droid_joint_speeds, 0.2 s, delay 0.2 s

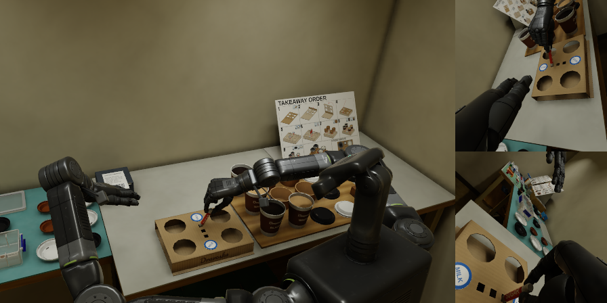R joints 102 27 -94 102 71 -33 14, 522 76 118, 31 24 -92, 31 89 33, 1, tips 16 35 124, 16 56 125, 6 45 63, -10 43 56, -22 41 51. L joints 99 63 -60 72 111 -98 -47, 501 399 220, 0 0 -100, -43 90 0, 30, tips 56 -104 75, 26 -143 96, 4 -153 102, -18 -145 97, -40 -123 85. Torso joints 222. Base. Camera -311 611 933, 70 -49 -51, -54 -84 7

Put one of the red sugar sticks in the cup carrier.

[0.00, -0.43, 0.12, -0.80, 0.83, -0.65, -0.61, 1.00, 0.000, 0.000, 0.000, 0.000, 0.000, 0.000, 0.000, 0.000, 0.000, 0.000, 0.000, 0.000, 0.000, 0.000, 0.000, 0.00, 0.00, 0.00, 0.01, 0.00, 0.00, 0.01, 0.70, 0.000, 0.000, 0.000, 0.000, 0.000, 0.000, 0.000, 0.000, 0.000, 0.000, 0.000, 0.000, 0.000, 0.000, 0.000, 0.000, 0.000, 0.000, 0.00]
